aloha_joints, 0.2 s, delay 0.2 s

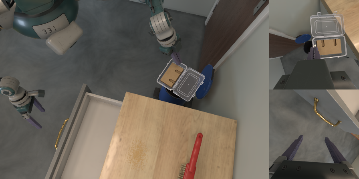R joints 78 69 -105 129 -131 68 -1, 318 -254 806, 34 -6 -94, 88 -32 34, 80. L joints 73 60 -59 91 55 -94 44, 437 397 950, 35 32 -88, 40 -90 -17, 1. Torso joints 503. Camera 683 42 1643, -31 17 -94, 49 87 0
[1.267, 1.055, -1.031, 1.583, 0.955, -1.648, 0.760, 0.02, 1.367, 1.210, -1.831, 2.245, -2.282, 1.190, -0.009, 1.00, 0.503]

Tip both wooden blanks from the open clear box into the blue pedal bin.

[1.166, 1.389, -1.082, 1.689, 1.008, -1.393, 0.424, 0.00, 1.371, 1.211, -1.829, 2.249, -2.279, 1.195, -0.010, 1.00, 0.501]
